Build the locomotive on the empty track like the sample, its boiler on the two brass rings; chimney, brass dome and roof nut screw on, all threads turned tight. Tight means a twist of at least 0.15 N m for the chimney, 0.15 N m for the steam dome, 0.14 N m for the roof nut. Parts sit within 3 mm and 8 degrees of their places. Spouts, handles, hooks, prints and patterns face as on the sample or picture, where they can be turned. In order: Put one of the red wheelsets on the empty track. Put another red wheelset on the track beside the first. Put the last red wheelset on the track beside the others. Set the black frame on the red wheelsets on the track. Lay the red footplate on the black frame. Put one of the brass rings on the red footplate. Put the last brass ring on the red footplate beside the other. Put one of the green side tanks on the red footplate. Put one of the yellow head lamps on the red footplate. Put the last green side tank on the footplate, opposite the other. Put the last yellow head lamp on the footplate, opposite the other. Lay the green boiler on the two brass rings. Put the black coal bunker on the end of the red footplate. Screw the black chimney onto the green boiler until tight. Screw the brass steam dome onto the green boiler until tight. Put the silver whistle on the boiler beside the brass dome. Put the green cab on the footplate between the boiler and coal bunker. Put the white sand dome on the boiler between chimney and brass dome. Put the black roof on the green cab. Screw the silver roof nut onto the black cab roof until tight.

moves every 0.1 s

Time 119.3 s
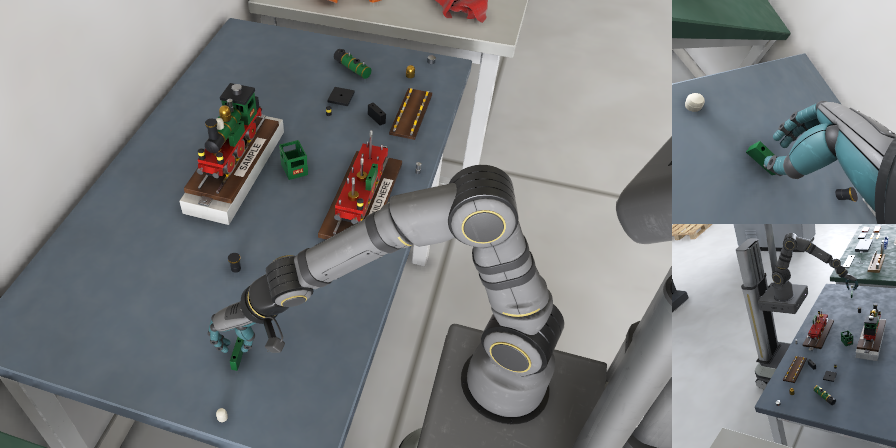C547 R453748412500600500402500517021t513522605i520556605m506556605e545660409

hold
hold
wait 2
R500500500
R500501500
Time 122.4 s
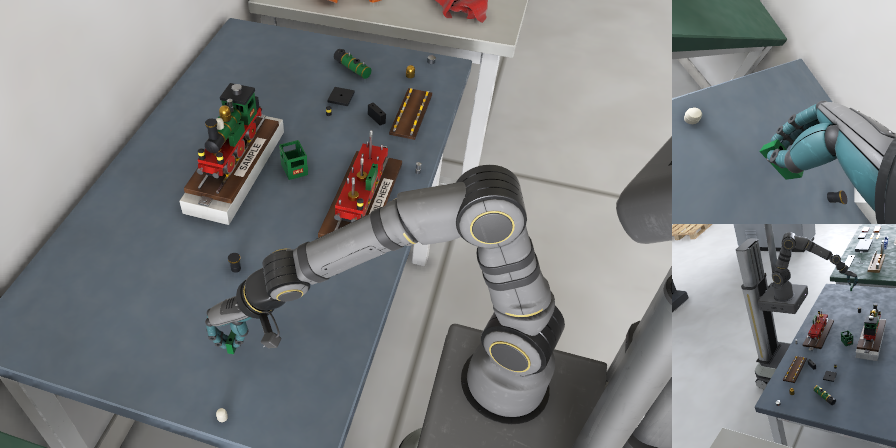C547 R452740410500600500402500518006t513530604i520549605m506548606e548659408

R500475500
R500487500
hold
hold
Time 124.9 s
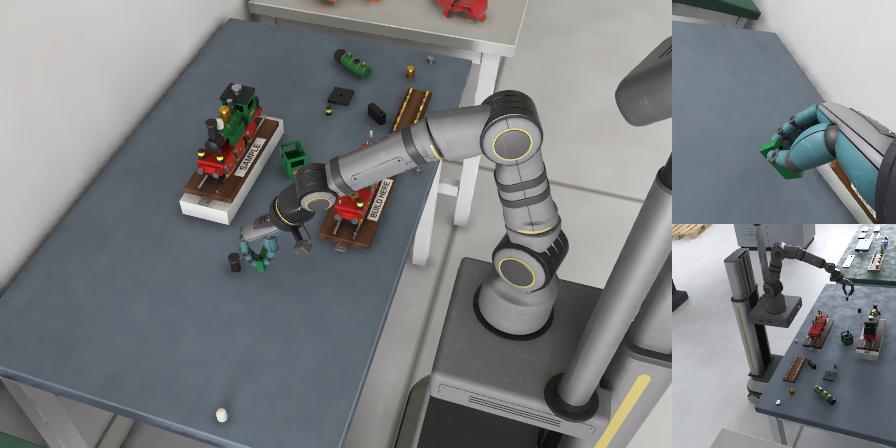C547 R464736453500600500401500517006t513530604i520549605m506548606e561658447

B504432501
B504429501
B505427501
B505425501
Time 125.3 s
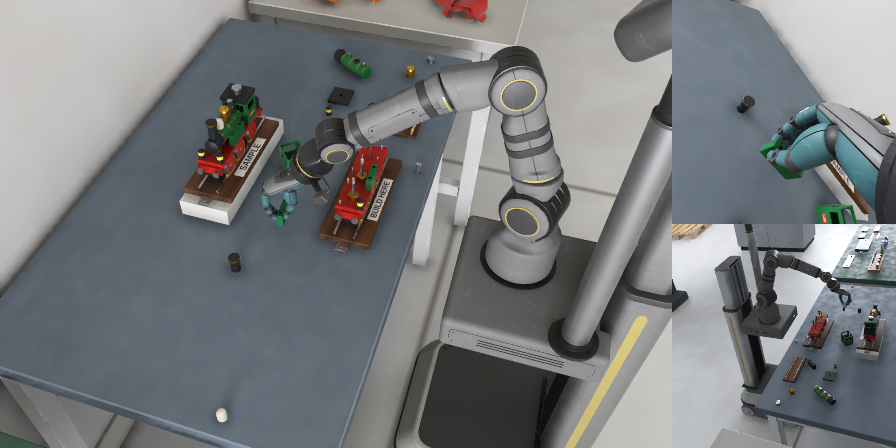C547 R472736482500600500401500517006t513530604i520549605m506548606e569658476

B505425501
Rt500516494m498491495 B504425501
B504425501
B504426501
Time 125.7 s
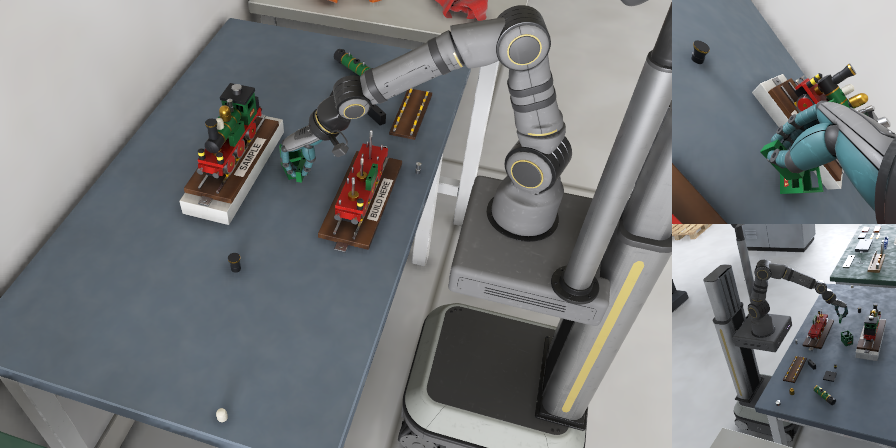C547 R480736512500600500401500516006t513530604i520549605m505548605e577658506

B505427501
B505430501
B504433501
B503437501
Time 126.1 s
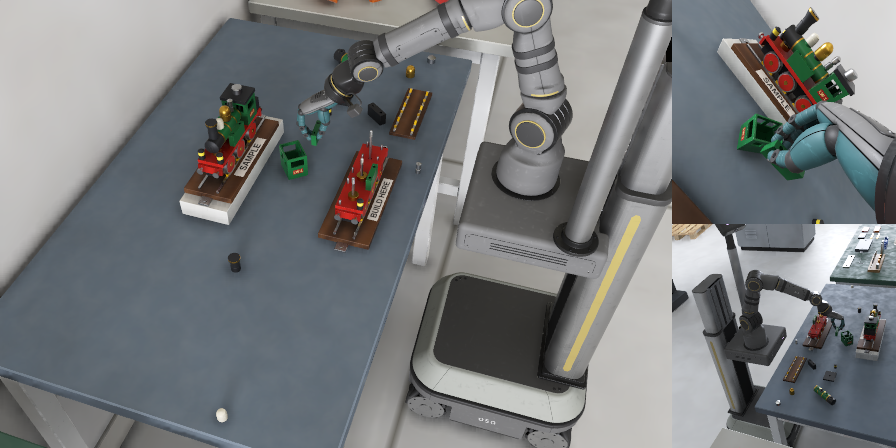C547 R487736540500600500401500516006t513530604i520549605m505548605e584658535

B503440501
B504445501
B504450501
B503455500
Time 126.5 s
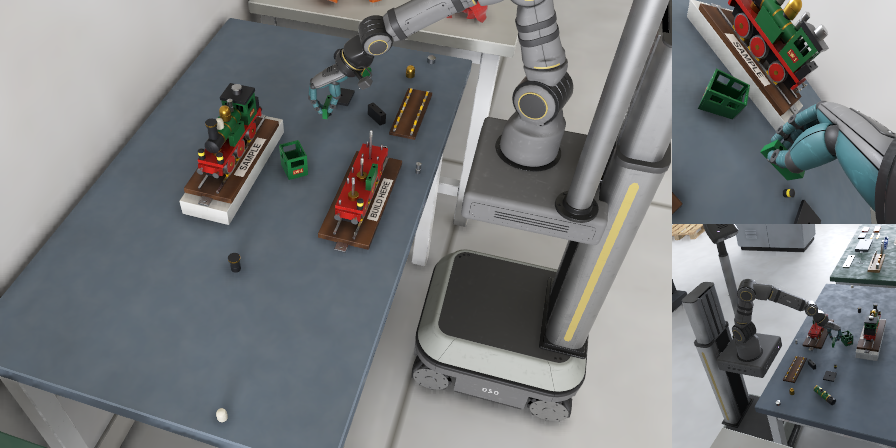C547 R492736562500600500401500516006t513530604i520549605m505548605e590658558

B502461500
B502467500
B502473501
B501480501
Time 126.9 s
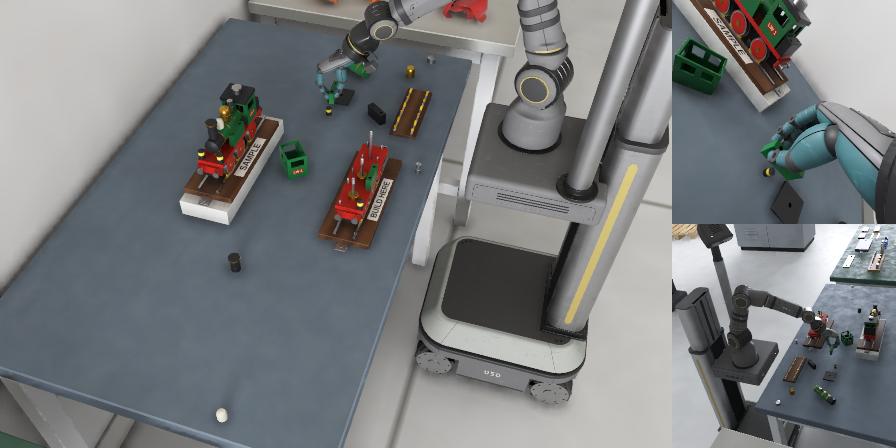C547 R495736575500600500401500516006t513530604i520549605m505548605e593658572

B500487500
B500494500
hold
Rt499515494m500491496
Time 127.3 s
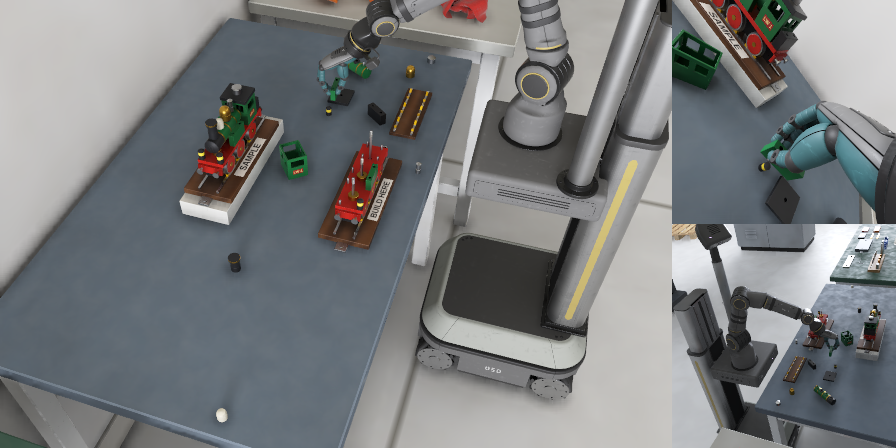C547 R496736577500600500401500516006t513530604i520549605m505548605e594658576

hold
hold
R501492496
R501486489
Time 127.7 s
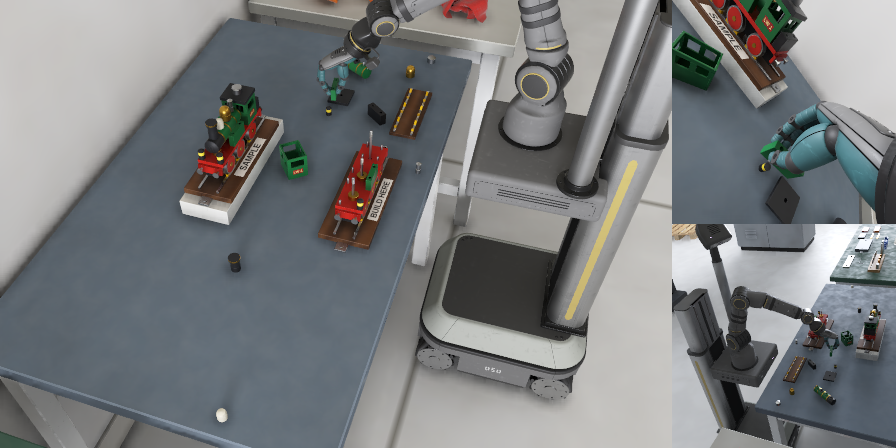C547 R496735576500600500401500516006t511530604i520549605m505549606e594658575

R503484471501501500500
R505488454501503500500
R506492440502504500500
R507495434502505500500t502516495
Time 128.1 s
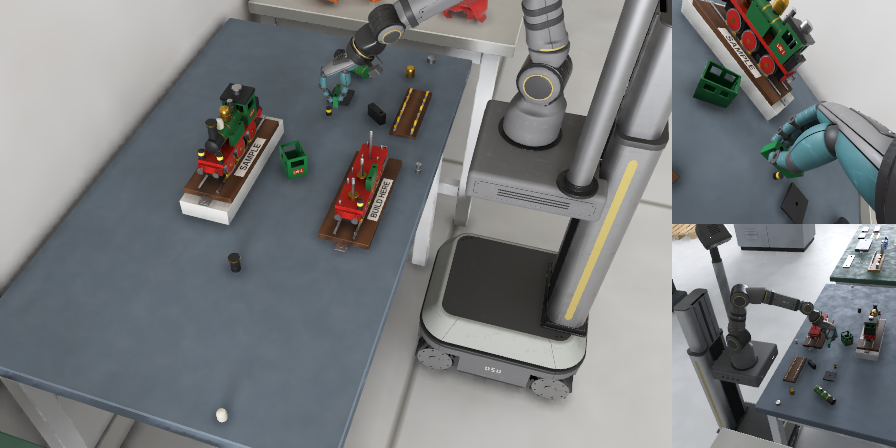C547 R498731562500600502402500519006t511530604i520549605m505549606e596657571

R507495432502505500500
R507495432502505499500
R507495431502505499500
R507496431502505499500
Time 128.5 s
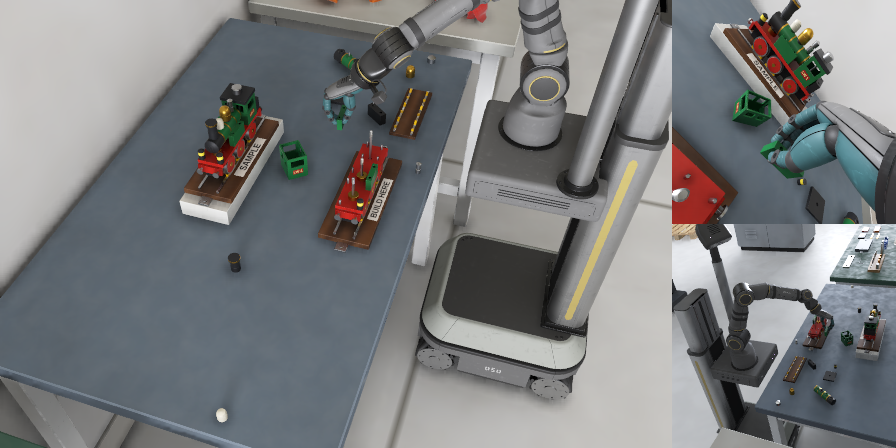C547 R500730543502600504403501523006t512529605i520549605m505548606e593658567

R507496431502505500500
R508496432502505500500
R508496433502504500500
R507497437501504500500
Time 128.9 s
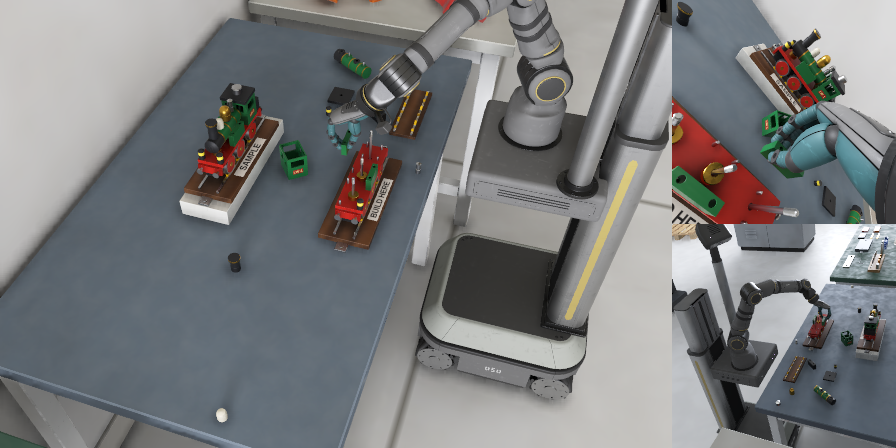C547 R502729519502600507404500529006t512530605i520549605m505548606e586661562

R506502451
R504508467
R502508483
R501505493500500500500
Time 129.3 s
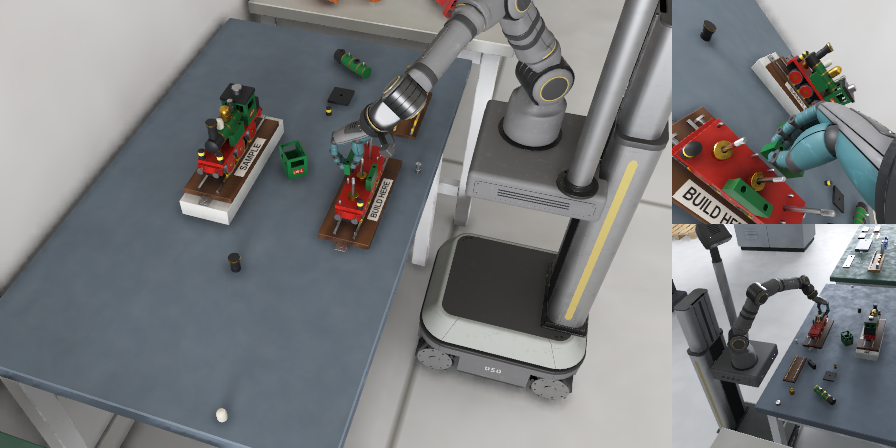C547 R503731507502600507405500531006t512530605i520549605m505548606e580665556

R500502499
hold
hold
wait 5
R500501501499500500500
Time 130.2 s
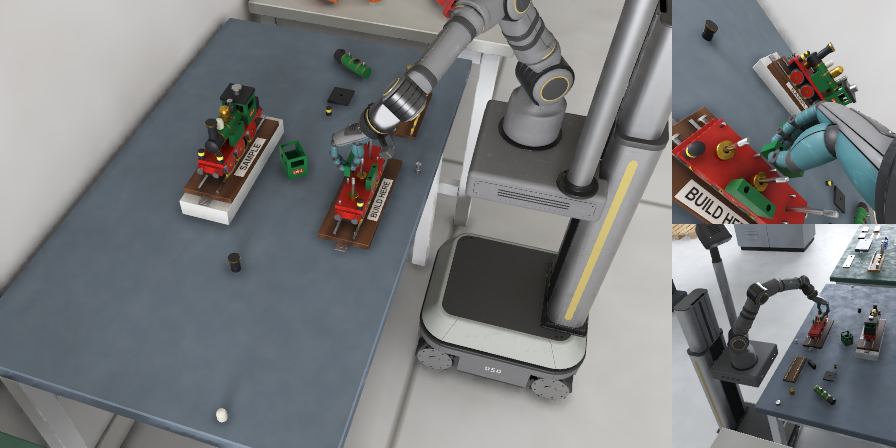C547 R503731507502600507405500531006t512530605i520549605m505548606e579665555

R500504501498501501500t503516494
R500506502
R500507502498501501500
R500507502
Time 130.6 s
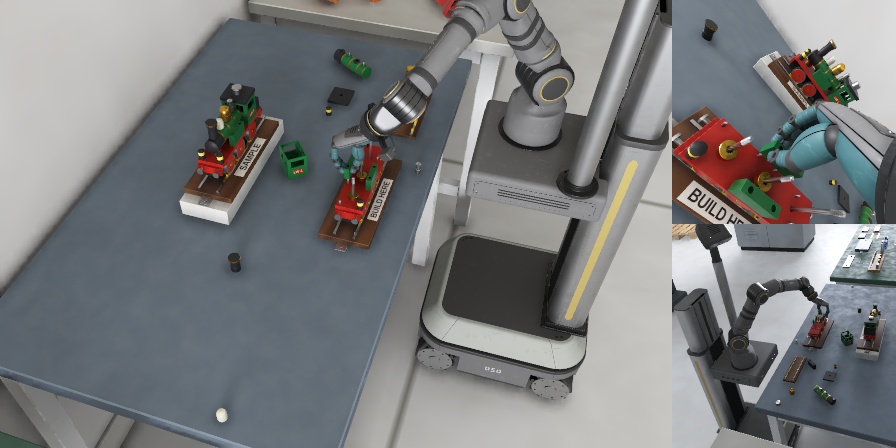C547 R503733507502600505405500531006t513530605i520549605m505548606e579665556

R500506501499500501500
R500507501
R500508501
R499509501
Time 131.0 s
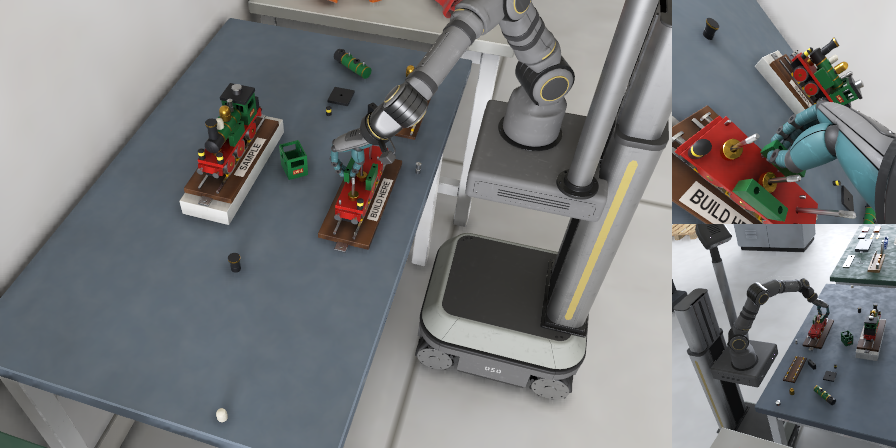C547 R503735507501600505405499531006t513530605i520549605m505548606e579666555

R499510502
hold
R500505502t500516494
hold
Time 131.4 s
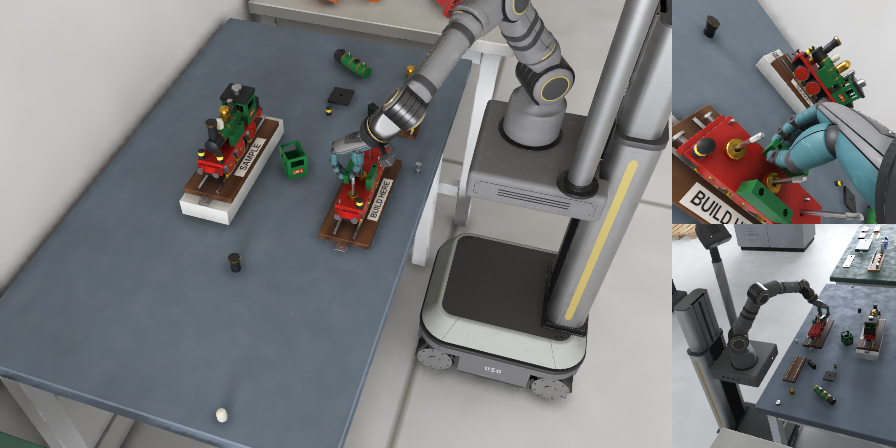C547 R503737507500600505405499531006t514530605i520549605m505548605e579666555

hold
hold
hold
R501500502496500501500
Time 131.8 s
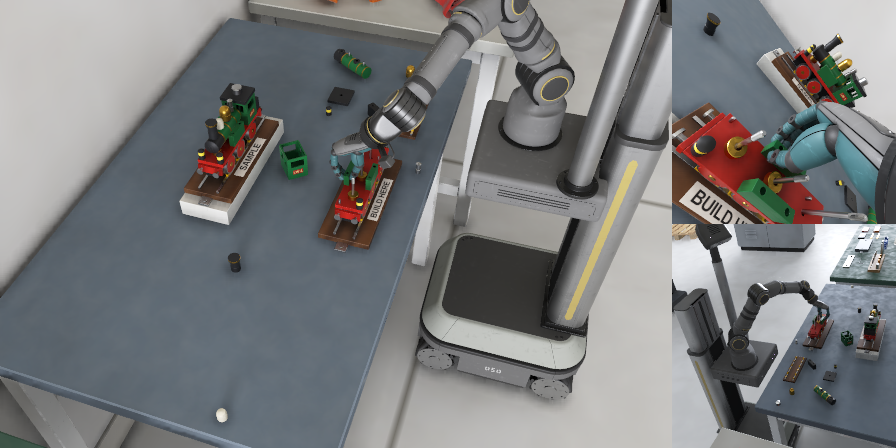C547 R503738507501600505405499531006t513530605i520549605m505548606e579666555

R502500503492500503500
R502499504492500503500e506494510
R500499503e503497507
R500499502
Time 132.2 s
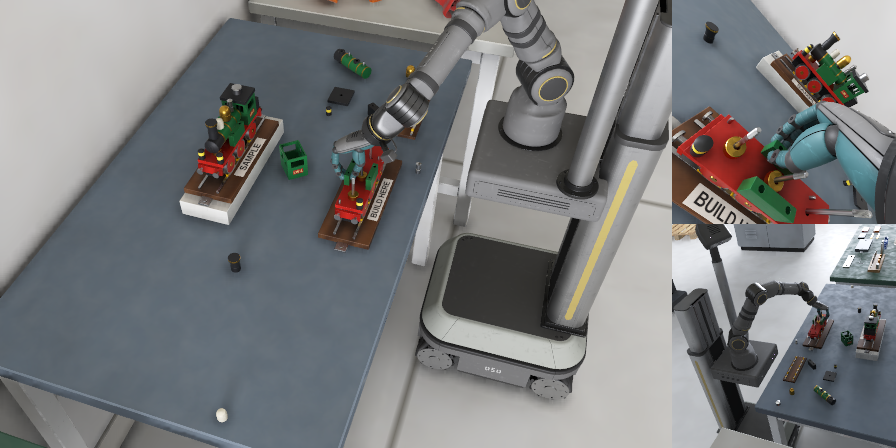C547 R503738508498600497405499531006t513530605i520549605m505548606e580664558

R500499500499499500500
R501499501
R501499501500501500500
R501499502500500500500
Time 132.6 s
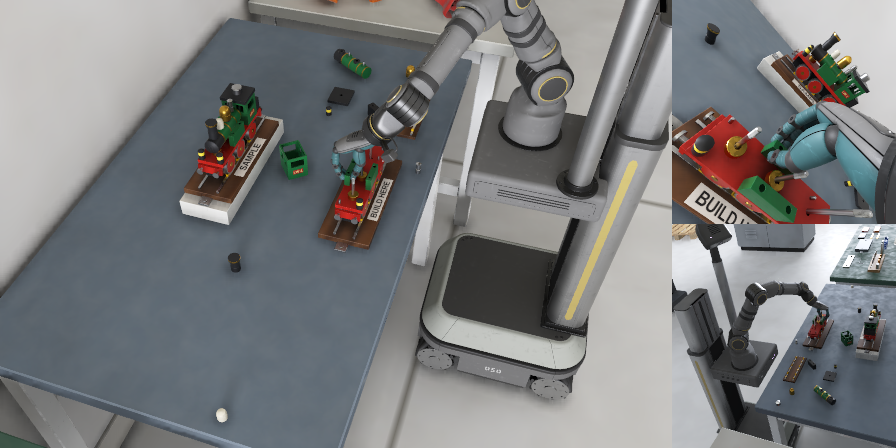C547 R504738508498600497405499531006t513530605i520549605m505548606e581664558

R500499502500499500500
R500499502500499500500
R499499501500500500500
hold
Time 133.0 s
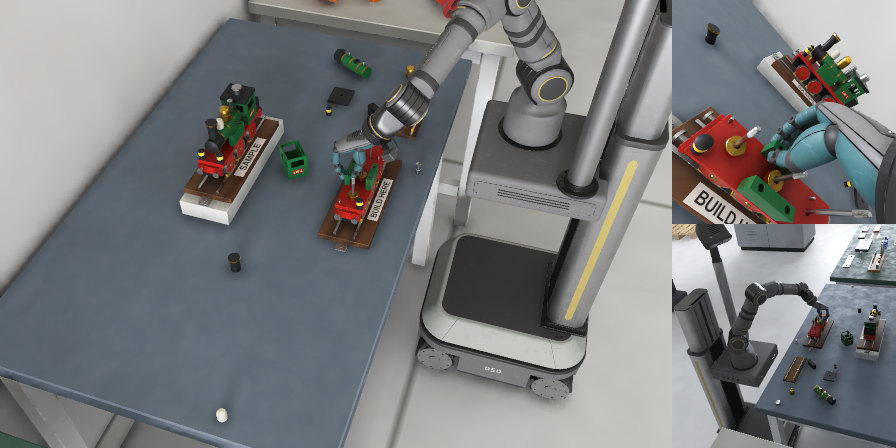C547 R504738508498600497405499531006t513530605i520549605m505548606e581664558

hold
hold
Rt500512496i499494498m500493497
Rt500504499i500498499m500498499
Rt500499500i500501500m500501500
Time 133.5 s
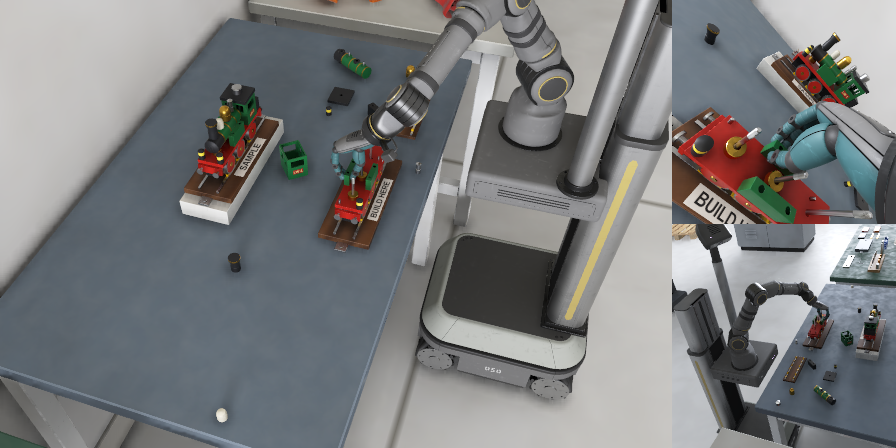C547 R503738508498600497405499531007t512529605i520549605m505549606e581664558

Rt500499500i500502500
Rt500499500i500502500m500502500
Rt500498500i500502500m500502500
Rt500494499i500506500m500507499
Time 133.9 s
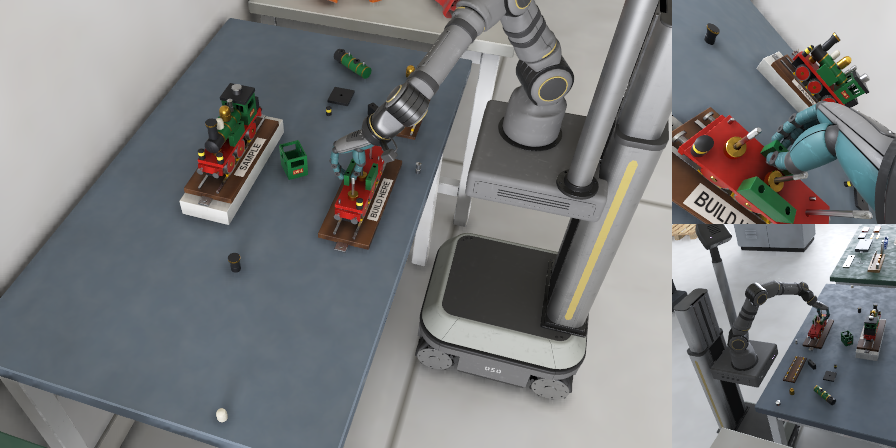C547 R503738508498600497405499531011t512527605i520551605m505551606e581664558

Rt500493499i500506500m500507499
Rt500495500
hold
R500497501
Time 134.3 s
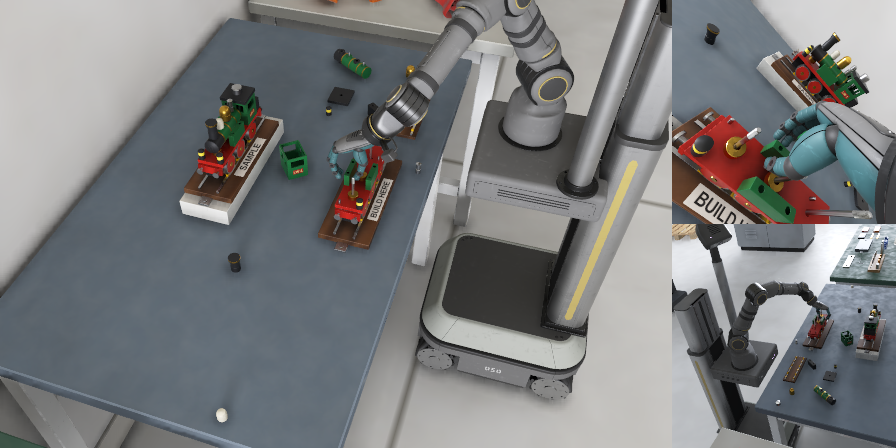C547 R503738508498600497405499531024t512521604i520557605m505558605e581664558

R501488501
R500477502
R500465506
R499460513
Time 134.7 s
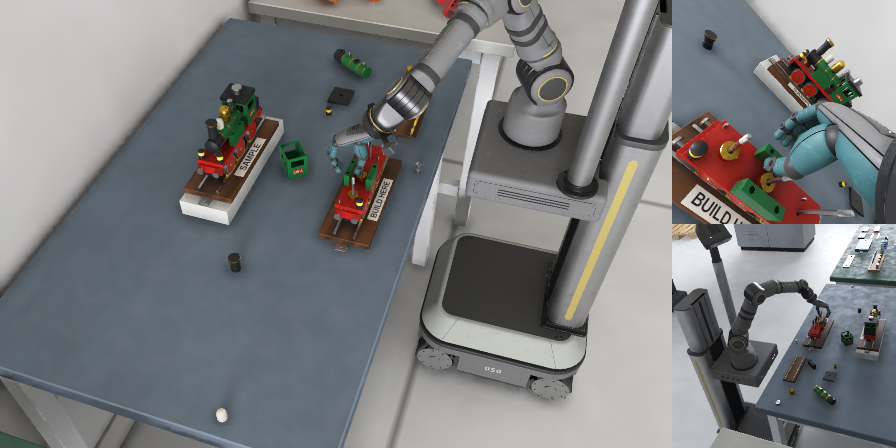C547 R503732508498600497405499531024t512521605i520557605m505558605e582663559

R496470529500502500500
R494487546500503500500
R492505560500505499500
R491514566501506499500
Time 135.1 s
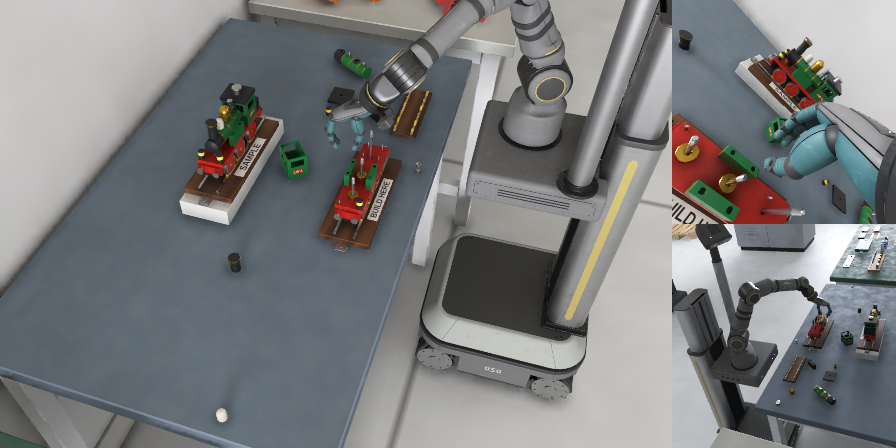C547 R502726517498600497406499533024t512521605i520557605m505558605e588660562

R491519569501507499500
R491521569501508499500
R491522569501508499500
R491523569501508499500
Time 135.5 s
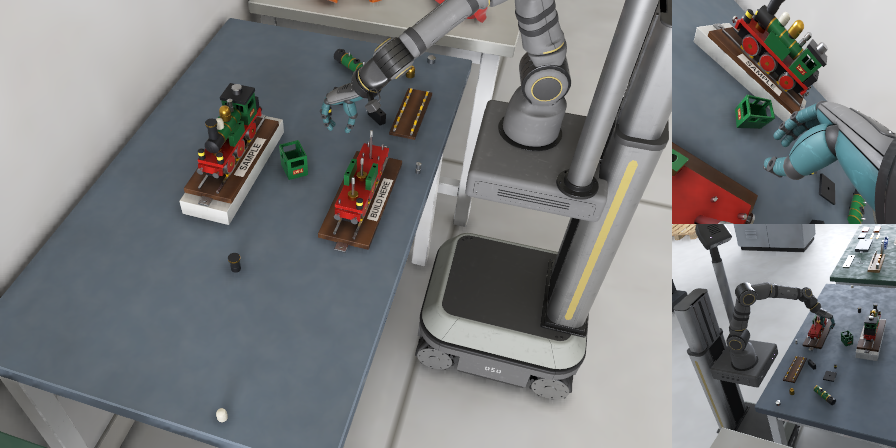C547 R499732541499600498409500541024t512521605i520557605m505558605e591659566

R491523569501508500500
R491523569501508500500
R492522569501508500500
R492522569501508499500
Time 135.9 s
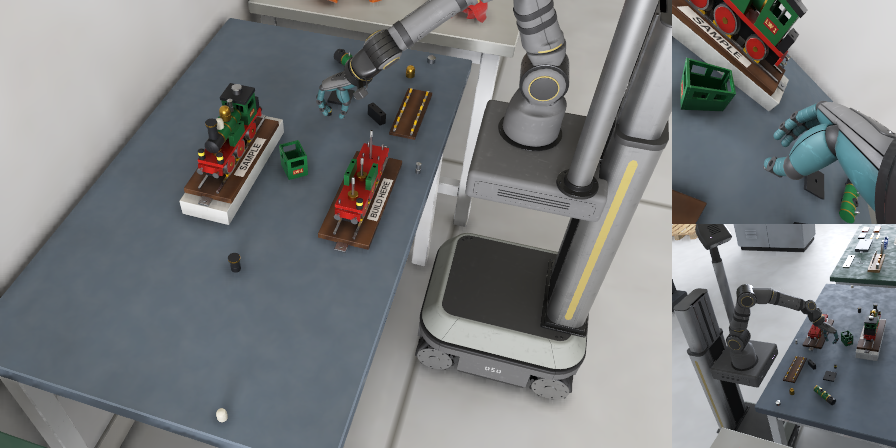C547 R496740563499600499413500549024t512521605i520557605m505558605e590659570

R491521568501507499500
R492522564501506499500
R493522551501504500500
R496521534e488507513
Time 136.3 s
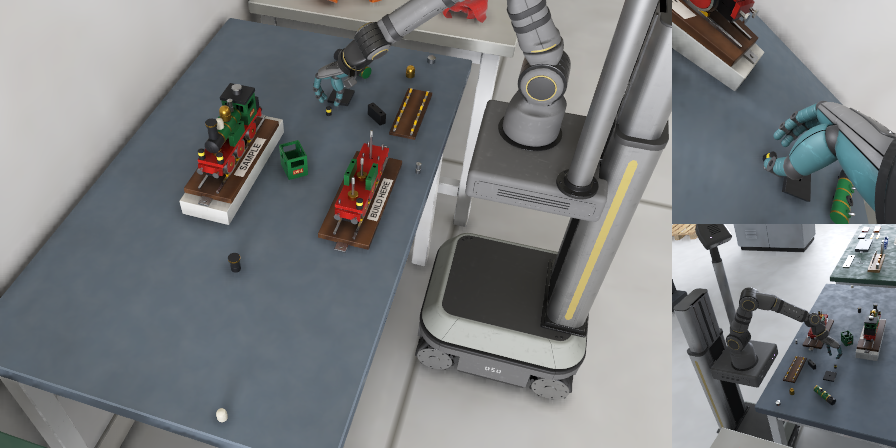C547 R494747583500600500416500555024t512521605i520557605m505558605e585661575

R498515518
hold
hold
hold
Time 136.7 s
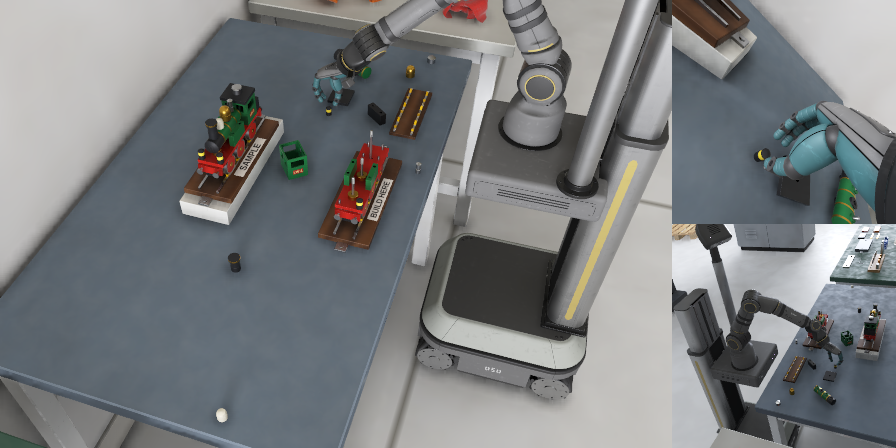C547 R493751587500600500417500555024t512521605i520557605m505558605e583663577

R500500500
hold
R500504500
R500512500499500500500
R500517500
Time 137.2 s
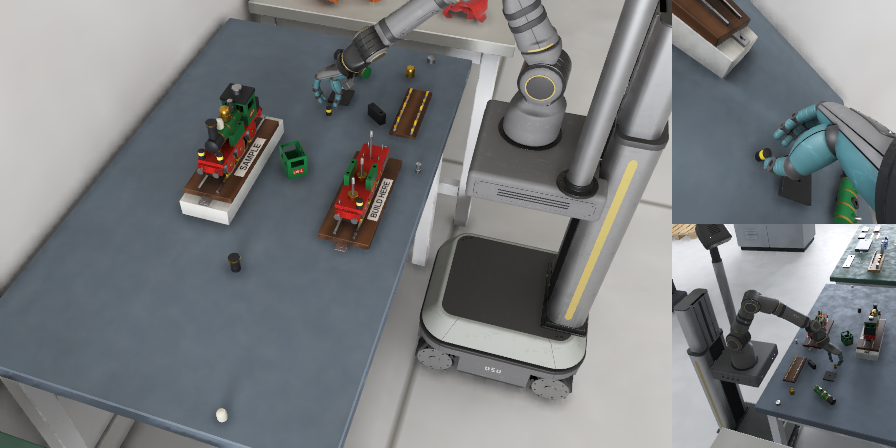C547 R493751587500600500417500555024t512521605i520557605m505558605e583663577

R500518500
R500514500
hold
hold
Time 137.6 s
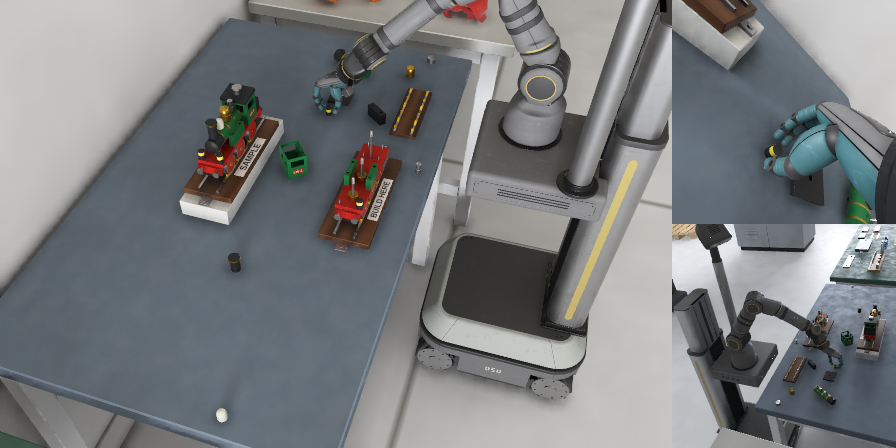C547 R493757587500600500417500555024t512521605i520557605m505558605e580664577

hold
hold
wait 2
R500500501t500507500i500496500m500495500
R500501501
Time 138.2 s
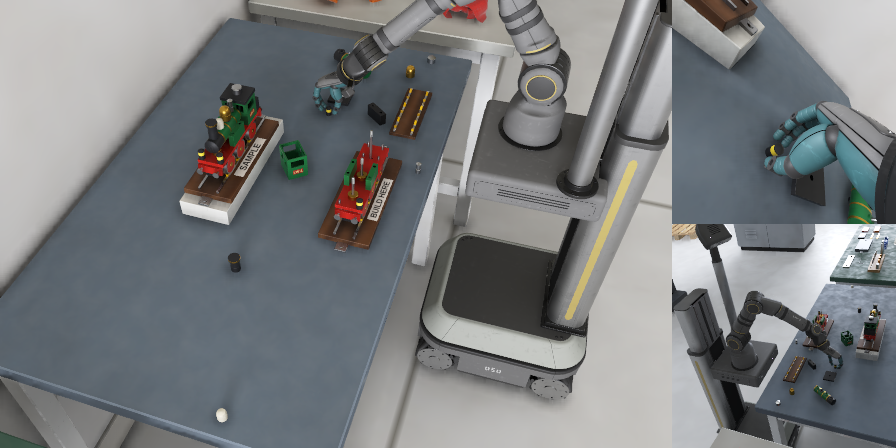C547 R493757587500600500417500555022t512522605i520557605m505557605e580664577

Ri500496500m500495500
Rt500506500i500496500m500495500
Rt500505500i500496500m500495500
Rt500505500i500496500m500495500
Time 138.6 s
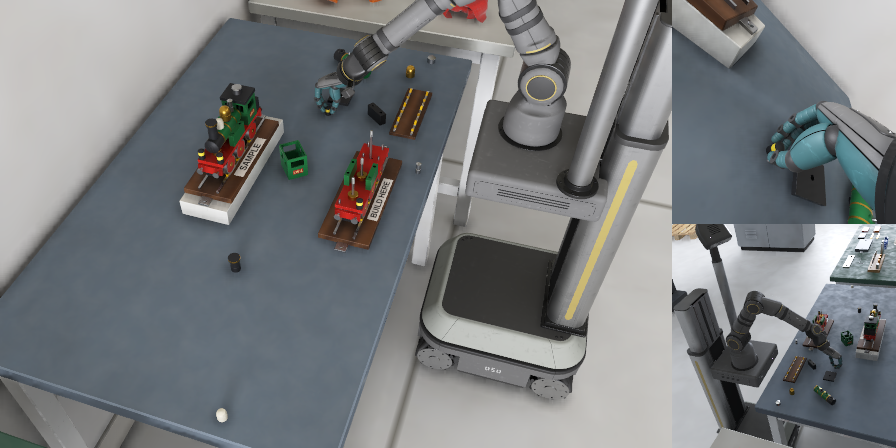C547 R493757587500600500417500555008t512530605i520551605m505550605e580664577

Rt500502500i500496500m500499500
Rt500502499i499500500m500499499
Rt501507497i499499499m500497498
Rt501511496i499497499m500495498
